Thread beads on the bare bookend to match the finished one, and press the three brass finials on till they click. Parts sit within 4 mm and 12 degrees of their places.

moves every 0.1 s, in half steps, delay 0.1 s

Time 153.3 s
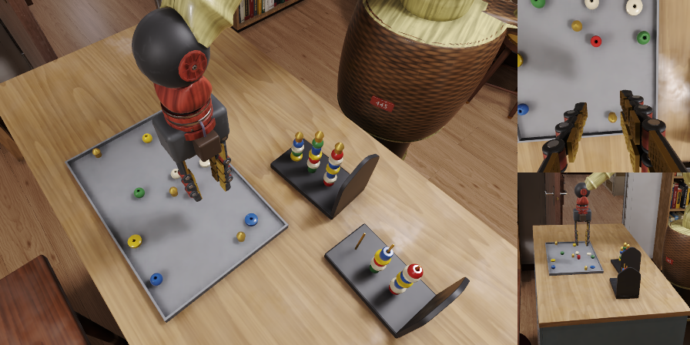C556 R475631334501600500580499560039e542505394

R398522537
R400522539
R401522537
R408526535
R417528530
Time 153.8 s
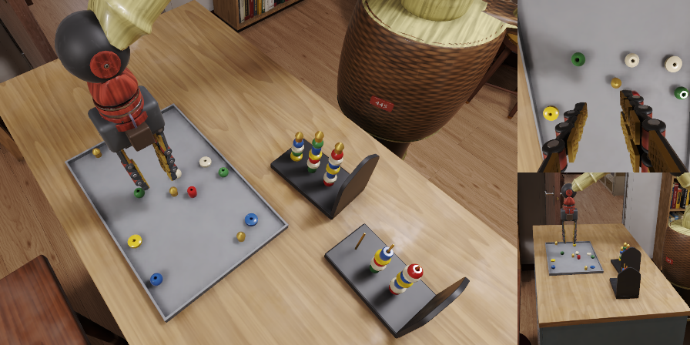C556 R448638344501600500580499560039e527518397

R437530523
R455532517
R477528509
R492520504
R502508501
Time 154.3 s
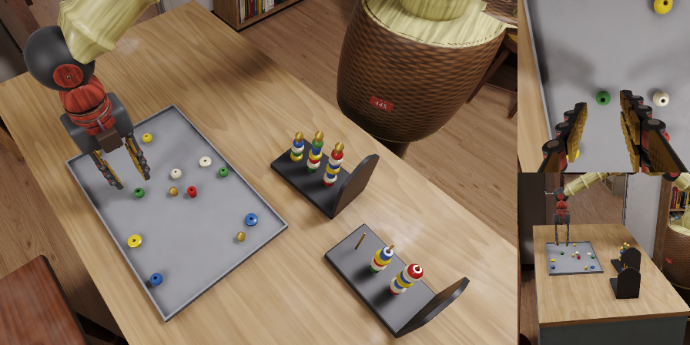C556 R435646348501600500580499560039e517531398

hold
hold
hold
hold
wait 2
R507496498
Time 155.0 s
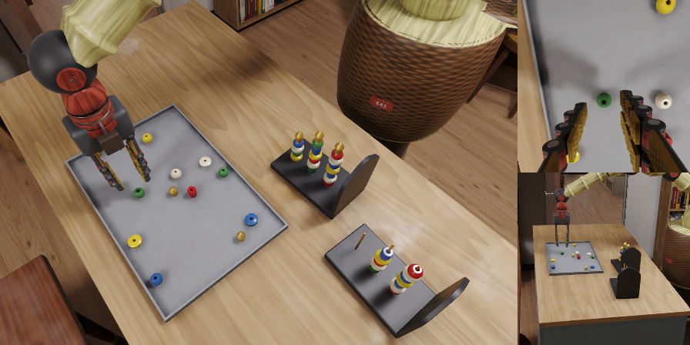C556 R435647348500600500580500560039e516532398

hold
hold
R504494501
hold
hold
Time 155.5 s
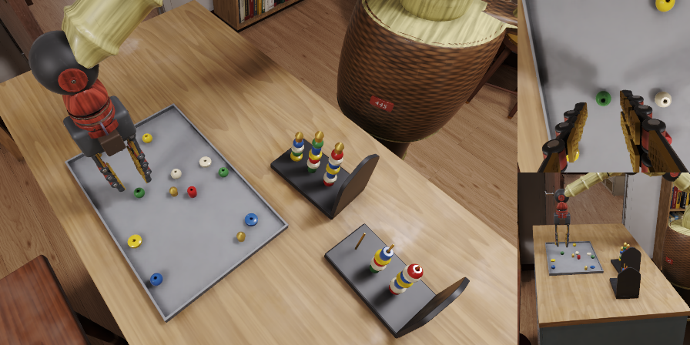C556 R435647348500600500580500560039e517532398

R504504501
R504514501
R503530500
R503538500
R504542501
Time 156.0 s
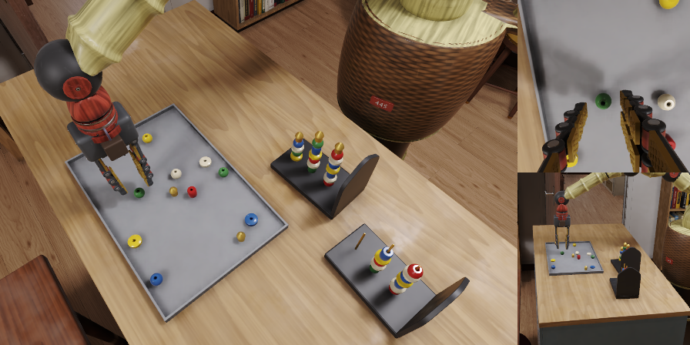C556 R435652348500600500580500560039e516534397

R504536501500500500479
R503524500
R504514501
R503504500
hold
